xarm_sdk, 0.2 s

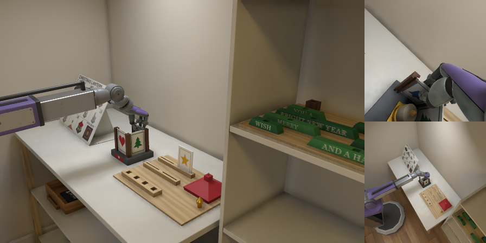R 814 176 916, 5 -7 -100, 96 26 3, 1, tips 15 39 122, 23 56 121, 6 56 123, -8 28 65, -17 31 57. Base. Camera 371 -1199 1494, 41 84 -35, 90 -43 1
arm.set_servo_cartesian([813.7, 176.2, 916.3, 178.3, 4.4, 105.0])
arm.set_gripper_position(13)
arm.move_thumb(15.0, 39.4, 122.0)
arm.move_index(22.7, 55.8, 121.4)
arm.move_middle(5.7, 55.9, 123.1)
arm.move_ring(-7.8, 28.0, 64.8)
arm.move_little(-17.4, 30.9, 56.6)
base.move(0.0, 0.0, 0.0)

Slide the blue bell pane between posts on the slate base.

arm.set_servo_cartesian([813.7, 176.2, 916.0, 178.3, 4.4, 105.0])
arm.set_gripper_position(21)
arm.move_thumb(15.3, 40.2, 121.6)
arm.move_index(22.7, 57.8, 121.4)
arm.move_middle(5.7, 56.7, 122.1)
arm.move_ring(-7.8, 29.1, 64.8)
arm.move_little(-16.3, 31.0, 56.5)
base.move(0.0, 0.2, 0.0)
